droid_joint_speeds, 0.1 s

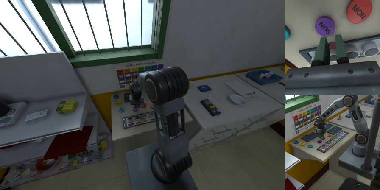R joints -7 19 117 0 44 15, 455 46 62, 0 0 -100, -14 -99 0, 16. Torso joints 480. Base. Camera 16 142 649, 66 -21 -72, -30 -95 0

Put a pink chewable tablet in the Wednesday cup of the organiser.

[0.17, -0.51, 0.85, 0.00, -0.34, -0.17, 0.86, 0.000, 0.000, 0.000, 0.00]
